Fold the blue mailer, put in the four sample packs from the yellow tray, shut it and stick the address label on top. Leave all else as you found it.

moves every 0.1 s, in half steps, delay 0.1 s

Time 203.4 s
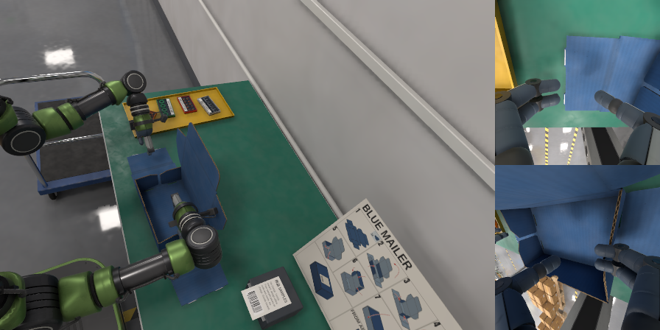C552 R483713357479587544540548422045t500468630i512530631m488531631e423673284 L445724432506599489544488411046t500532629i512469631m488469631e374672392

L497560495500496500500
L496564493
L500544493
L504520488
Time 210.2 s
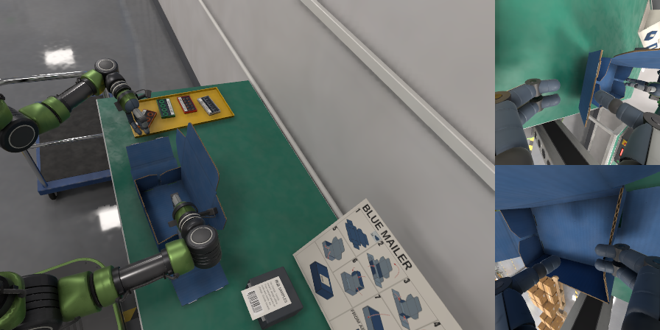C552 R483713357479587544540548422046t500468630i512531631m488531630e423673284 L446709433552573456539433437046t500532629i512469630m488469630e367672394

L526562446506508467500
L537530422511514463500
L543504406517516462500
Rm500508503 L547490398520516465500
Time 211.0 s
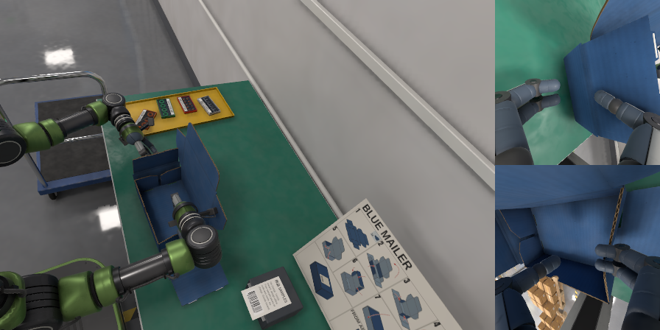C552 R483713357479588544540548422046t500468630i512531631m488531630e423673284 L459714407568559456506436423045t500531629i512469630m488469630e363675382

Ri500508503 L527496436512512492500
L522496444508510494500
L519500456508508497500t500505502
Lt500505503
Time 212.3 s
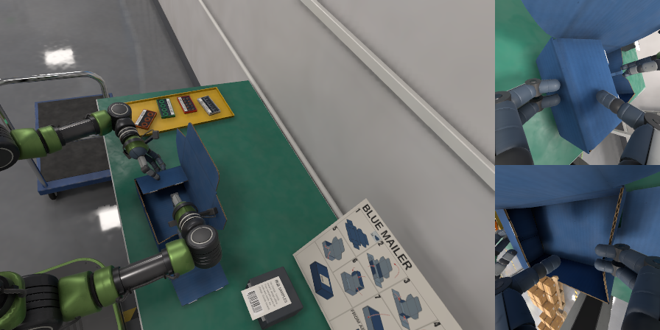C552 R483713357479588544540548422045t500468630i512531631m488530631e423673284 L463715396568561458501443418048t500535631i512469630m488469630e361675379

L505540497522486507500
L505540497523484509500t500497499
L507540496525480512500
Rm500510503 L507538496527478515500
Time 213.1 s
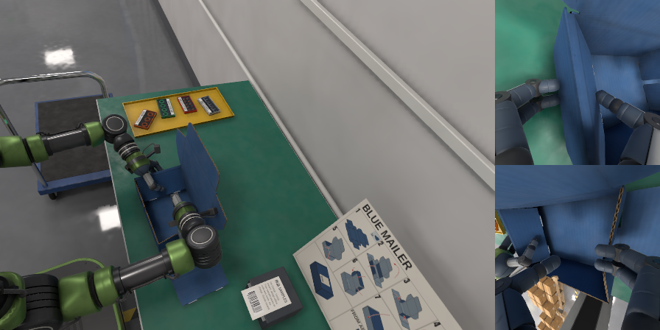C552 R483713357479588544540548422045t500468630i512531631m488530631e423673284 L465727396562578489524468409046t500532630i512469630m488469630e354675373

hold
L501500502501500502500
Ri500508503m500510502
hold
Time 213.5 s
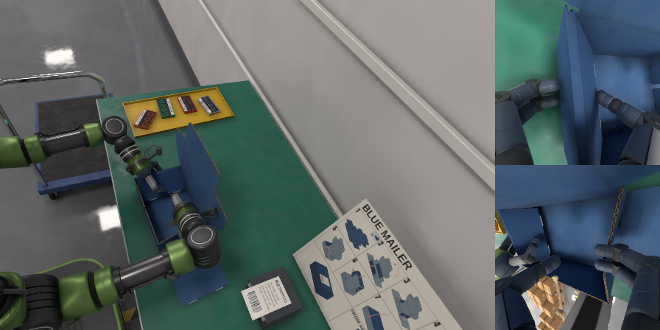C552 R483713357479587544540548422045t500468630i512530631m488531631e423673284 L465727396560580493527471408046t500532630i512469630m488469630e353675373

L502500499i500501500m500501500
L503504501506494508500t500499500i500505500m500505500
Ri500509502m500509503 L506510501513488520500
L505516504520482533500t500499500i500505500m500505500
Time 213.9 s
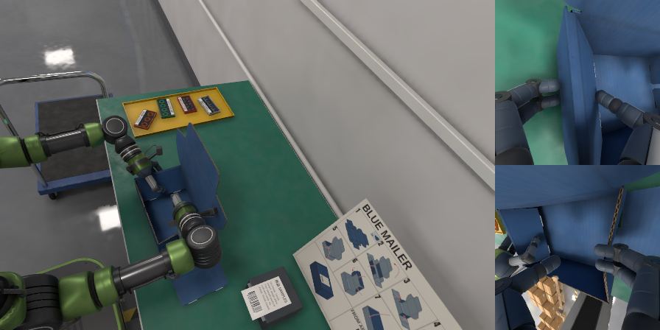C552 R483713357479587544540548422046t500468630i512530631m488532630e423673284 L465727396557582496531474408043t500532630i512472630m488472630e353675373

L506518505523480538500i500499500m500501500
L504518507524480539500t500492497i500504499m500504499
L503514508523482538500t500485494i500508497m500508497
Rm500508503 L500510510519486528500t500482491i500512495m500511495
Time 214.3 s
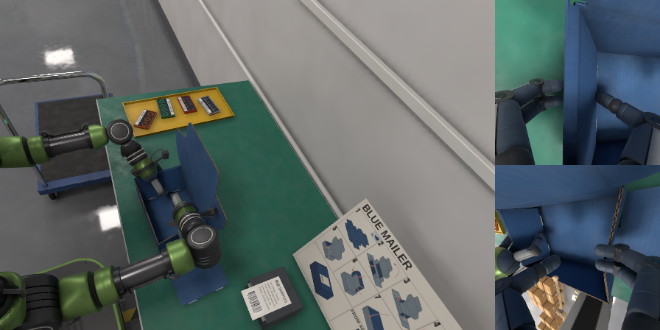C552 R483713357479587544540548422046t500468630i512531631m488532630e423673284 L465730398541591510542491410037t500529628i512474630m488475630e357675375

L498504508514490517500t500488494i500509496
L496502508508494509500t500490496i500511497m500512496
L496498508508498504500t500491498i500510498
Rm500508504 L494498509
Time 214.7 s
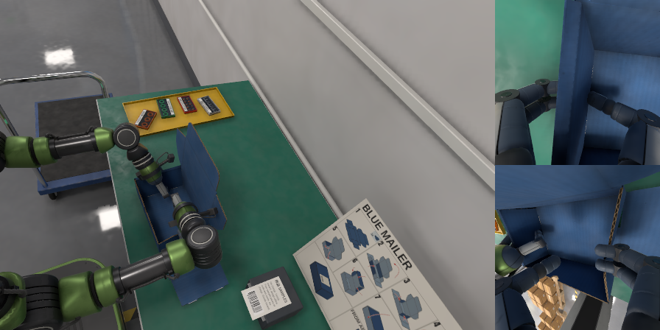C552 R483713357479588544540548422046t500468630i512531631m488531630e423673284 L465731399530593519548503412022t500520624i512481628m488481628e358675376

L495500511t500489497i500509497m500510496
L493500512501500502500
L493500512i500508496
L493500512502498499500m500508496
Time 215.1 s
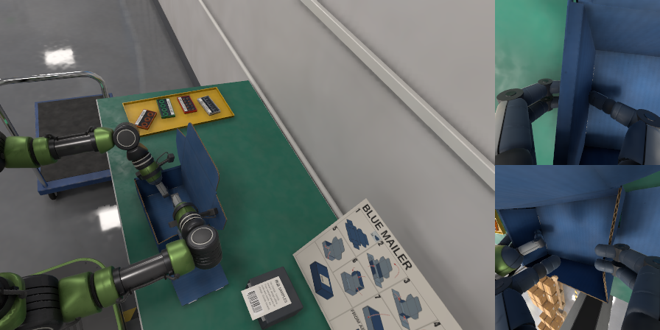C552 R483713357479587544540548422045t500468630i512531631m488531631e423673284 L464731400529593521548505412018t500519626i512485629m488485629e358675376

L495498511
L496498508502500496500t500488495i500508496m500509496
Lt500488496
Rm500509503 Li500507498m500508497
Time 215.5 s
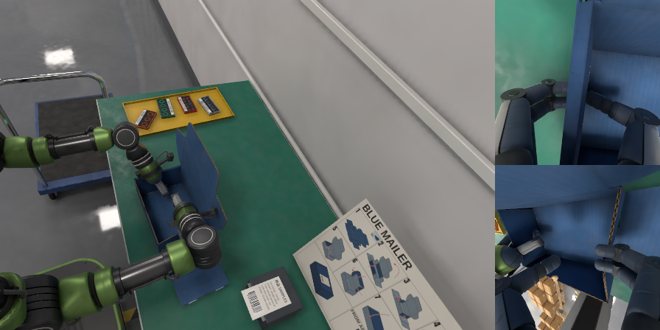C552 R483713357479587544540548422045t500468630i512531631m488531631e423673284 L464731401530593522548505413011t500516625i512488627m488488628e357675375

Lt500491497i500507498m500508497
Lt500491497i500507498m500508497
Li500508497
L500500500501500497500t500491497i500507498m500507497
L500506500504502488500t500493498i500505498m500506498
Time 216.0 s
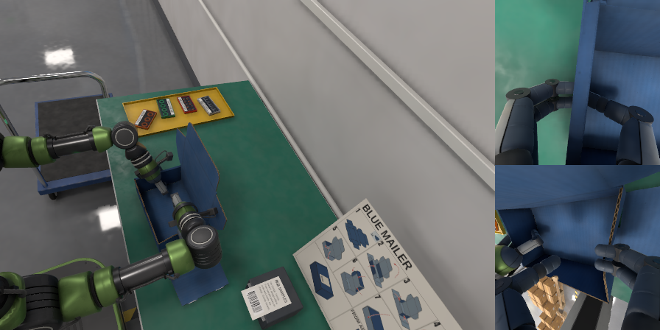C552 R483713357479588544540548422046t500468630i512531631m488531631e423673284 L464731401531593522548505413004t500512626i512491628m488491628e357675375

L502512499506502477500t500495498i500504498m500505498
L502516499510502472500t500497499i500503498m500504498
L500518500509502474500i500503499m500503499
L500520500509500482500t500498500
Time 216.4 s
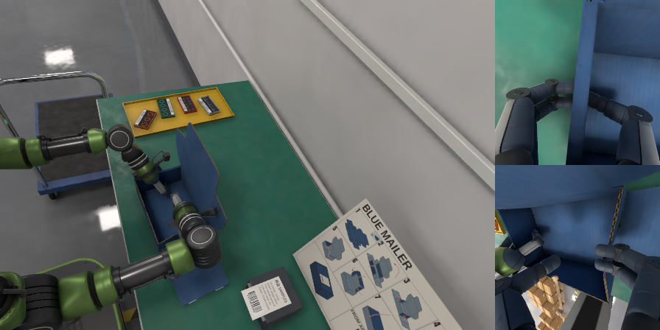C552 R483713357479587544540549422046t500468630i512531631m488531631e423673284 L464731401541588525548503412005t500512626i512490629m488490628e352675373

L500522500507500486500t500497499i500502499m500502500
Rm500509502 Lt500498499i500502499
hold
Li500502500m500502500
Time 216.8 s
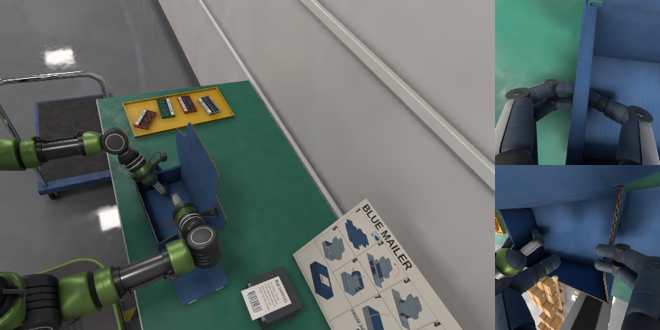C552 R483713357479587544541548423046t500468630i512531631m488531631e423673284 L465731401544586527549503413006t500512627i512490629m488490628e351675373

hold
hold
R502502492502500503500 L499516498504502492500
R506484484504498502500i500507503 L499512498502502496500
R512472475506498498500 L499508498501500497500
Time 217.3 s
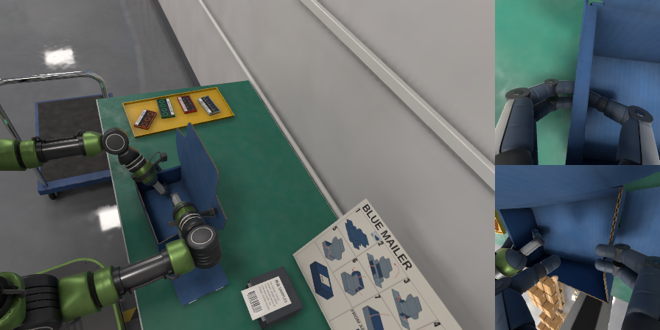C552 R483713357479588544541548422048t500468630i512533631m488533631e423673284 L465731401543586527549503413006t500512627i512490629m488490629e351675373

R515464468507500496500i500503501m500505501 L499504498501500497500
R506470474505500494500i500496498m500497499 L494502499
R493482486i500494498m500493498 L487502499502500496500
R477494494i500494498m500493498 L477504501
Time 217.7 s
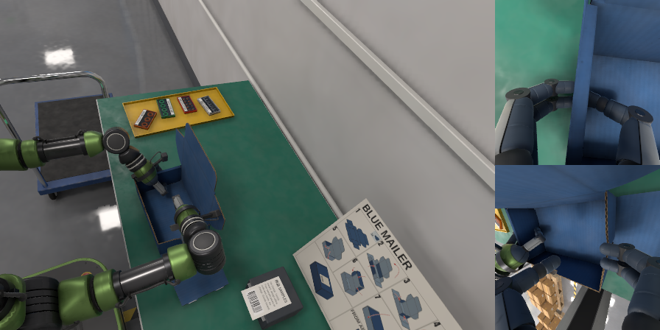C552 R485708353481587546542550424051t500468630i512536632m488537632e422673282 L464731401542586527549503413006t500513627i512490629m488490629e351675373

R466498499m500495499 L465504502
R460498501 L457504500
R458498502 L454504500
R463500503 L461504500
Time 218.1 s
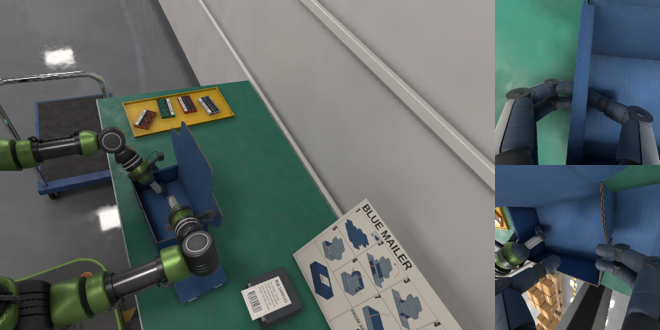C552 R480707352481587546543550424046t500468630i512531631m488531631e417674281 L460731402543586527549503413006t500513627i512490630m488490629e346675371

R472500502 L470504501
L480504499
hold
R496500501
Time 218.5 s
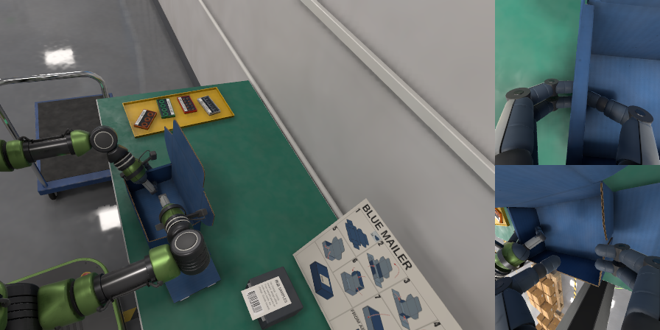C552 R476707353481587546543550424046t500468630i512531631m488531631e415675280 L456731402543586527549503413006t500513627i512490630m488490629e344674370

L494504499
hold
hold
R518502459489500491500 L499504498t500498500i500501500m500501500
R537504419478502481500 L499502498500500500500t500500499i500501500m500501500
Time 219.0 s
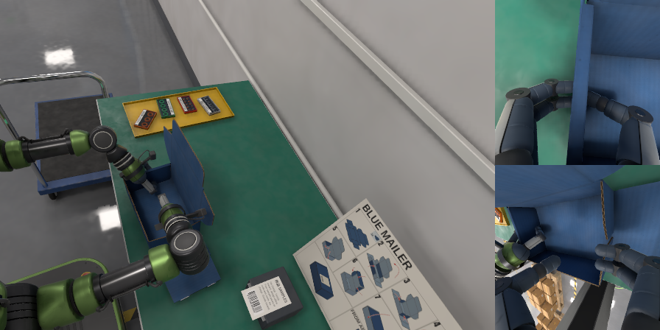C552 R476707353481587546543550424046t500468630i512531631m488531631e415675280 L456731402543586527549503413006t500513627i512490630m488490629e343674370

R552508385468504474500 L499498498498500504500t500502500i500498500m500498500
R556514375463504474500 L497494499497500509500t500503500i500497500m500497500
R558534379463502481500 L498490497495500513500t500504500i500496500m500496500
R561554386464502490500 L498488494493500514500t500508500i500490500m500491500
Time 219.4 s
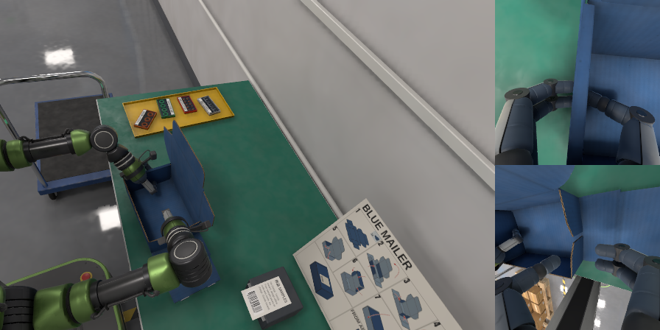C552 R485710333495595529547528416046t500468630i512531631m488531631e414675279 L455730402539588526549504413012t500516628i512487630m488487629e345674370

R560574396467502498500 L499488491491500516500t500517501i500483500m500483501
R557580406470502501500 L498490489492502517500t500514501i500484500m500484501
R540562434478500503500 L498490489492502517500t500509501
R521534464 L498492489492500517500
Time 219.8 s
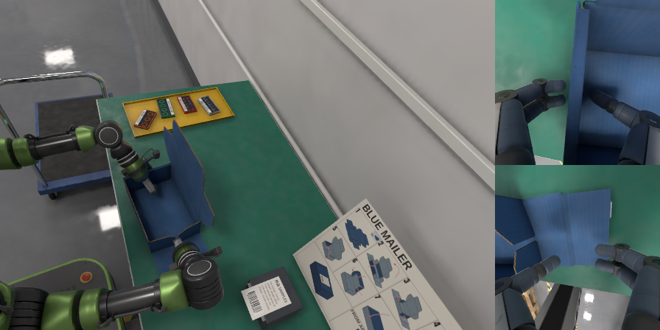C552 R494722317495599514546514412046t500468630i512531631m488531631e420674279 L455729400530593522548505413043t500531629i512471630m488471630e349675372

L498494489492500517500
R499502496 L499496491492500517500
L499498491494500516500
L500500490494500516500
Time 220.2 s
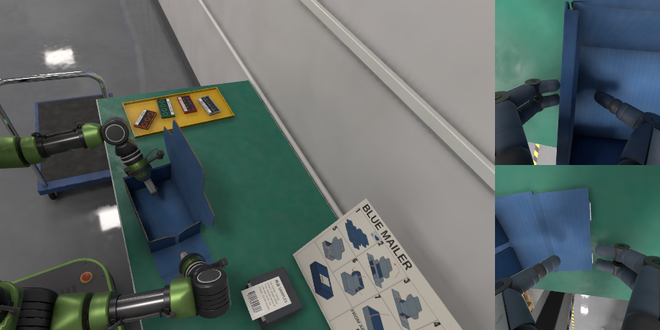C552 R495723315494599511546512412046t500468630i512531631m488531631e422674279 L455728399521596518548506412045t500531629i512469630m488470630e353675374

L499500488494500516500
L499502488491500516500
L499514491
L498526497
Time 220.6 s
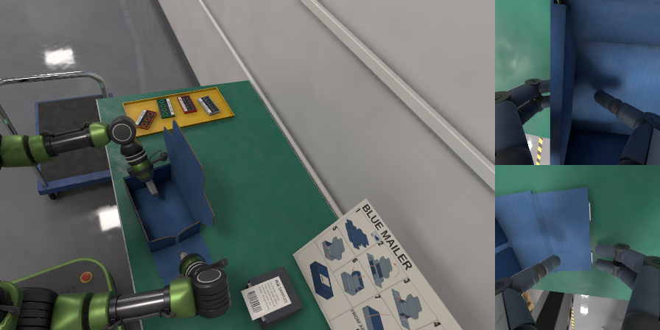C552 R496724315495599511546512412046t500468630i512531631m488531631e422674279 L455728397514598515547507412045t500531629i512469630m488470630e358675375

L497532499
L498528501
L500518500500500500500
Lt500502501
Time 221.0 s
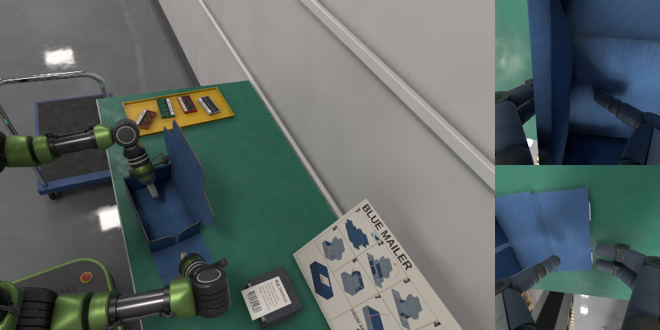C552 R495723315495599511546512412046t500468630i512531631m488531631e422674279 L455732397513598514547506412044t500530628i512469630m488470630e358675376

L497514502t500503502
Lt500504503
Lt500504504
R498498501 Lt500505505
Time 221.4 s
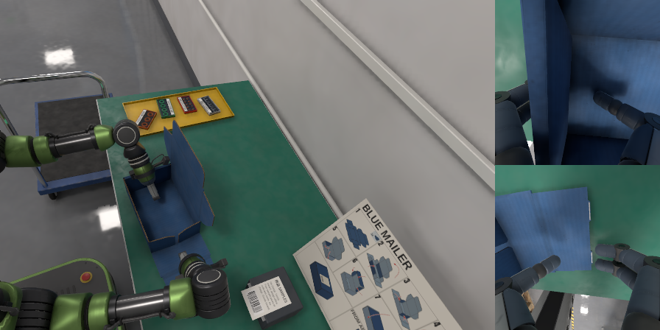C552 R495724315495599511546512412046t500468630i512531631m488531631e422674279 L455732397513598513547505412043t500530627i512469630m488470630e358675376

hold
Lt500506505
Lt500506505
Lt500507505
R501500502 L497514502t500507505
Lt500508505
hold
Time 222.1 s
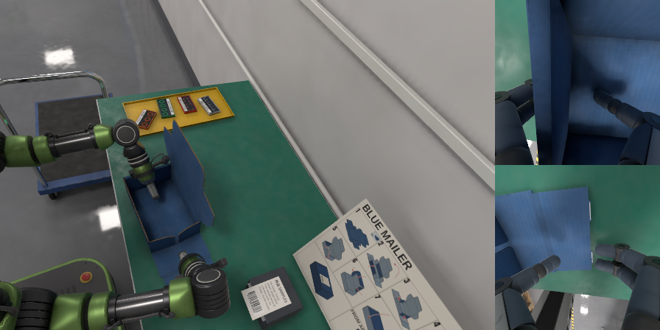C552 R495724316495599511546512412046t500468630i512531631m488531631e422674279 L455732397514598513547505412044t500530629i512469630m488470630e358675376

R501500502 Lt500508505
Lt500509505
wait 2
R511530505500498500500 Lt500509504
R517558508500496500500 Lt500510504
R516564509
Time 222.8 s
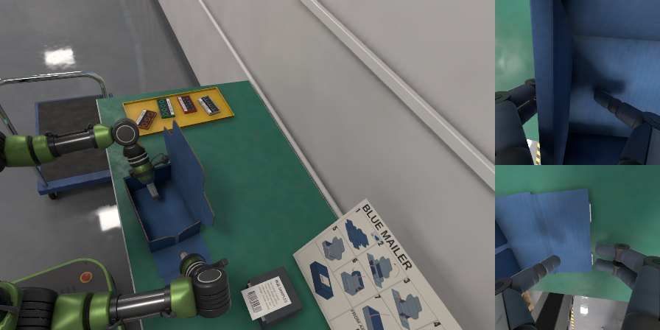C552 R497727316495599511547512413046t500468630i512531631m488531631e423673279 L455732397514598512547505412045t500531629i512469630m488470630e358675376

R508546509
R499522513 Lt500510504
R494506516503500501500
R493500514514504507500 Lt500511504
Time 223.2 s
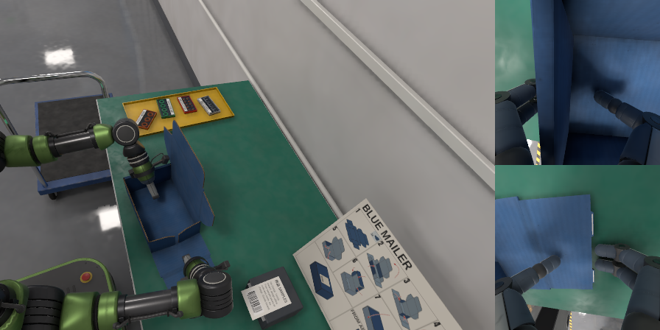C552 R498732318495599511548512413046t500468630i512531630m488531630e425673280 L455732397514598513547505412045t500531629i512469630m488470630e358675376

R496496508527508515500
R501490502539510522500
R503488498546512525500i500499500
R504484495549514522500 Lt500511504
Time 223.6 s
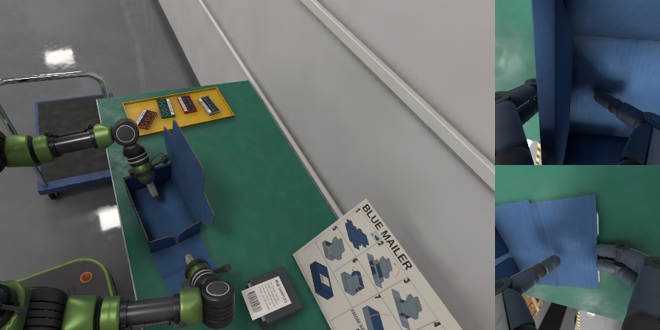C552 R498730319485594531541535415047t500468630i512532631m488533630e428672279 L455732397514598513547505412045t500531629i512469630m488470630e358675376

R504480495549516522500m500497500
R504478495548518521500 Lt500512504
R503476498544518519500m500496500
R502476499532518512500m500495500
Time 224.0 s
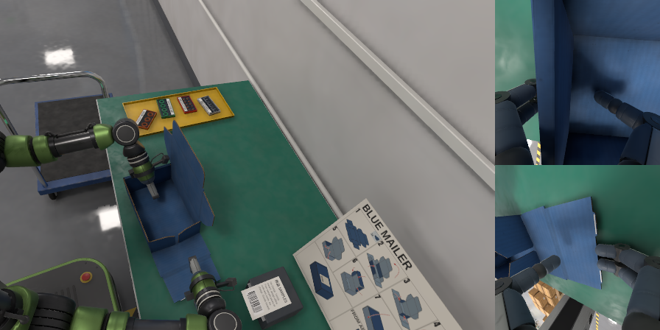C552 R498727318480581555528559424048t500468630i512531631m488535631e431672276 L455732397514598513547505412045t500531629i512469630m488470630e358675376

R498472501519516507500m500493500
R492464510m500492499
R485454520m500491499
R478450532m500491498 Lt500513504
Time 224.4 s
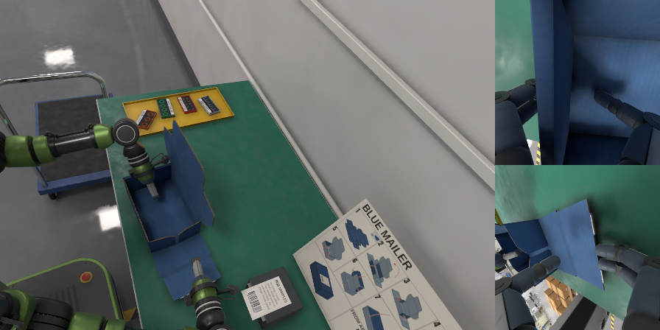C552 R498720319482578560523563425047t500468630i512531631m488534631e428672275 L455732397513598513547505412045t500531629i512469630m488470630e358675376

R475452538m500490499
R478468532m500491499
R484484523m500492501 Lt500514505
Rm500496502
